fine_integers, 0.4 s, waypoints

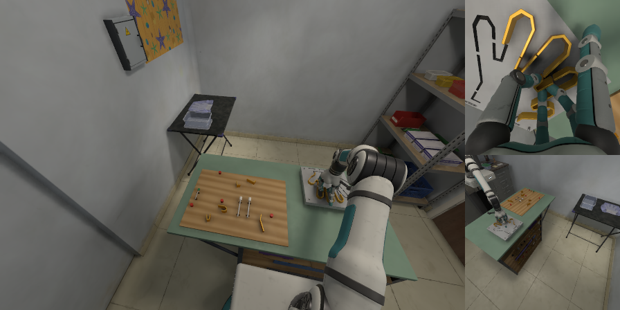R 682 -208 890, -1 -2 -100, 18 98 -2, 14, tips 0 -16 146, 95 -31 143, 9 11 146, -9 11 146, -89 -29 145. Base. Head 11 44. Camera 24 202 1714, 70 14 -70, 20 -98 0
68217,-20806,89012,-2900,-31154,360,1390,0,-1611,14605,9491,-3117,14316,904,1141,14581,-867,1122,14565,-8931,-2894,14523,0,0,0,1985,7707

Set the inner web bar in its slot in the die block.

68012,-20930,88928,-2901,-31157,358,0,0,542,13281,9955,-3271,13956,1145,-715,13753,-1217,-346,13961,-8958,-2920,14506,1,2,1,1985,7707
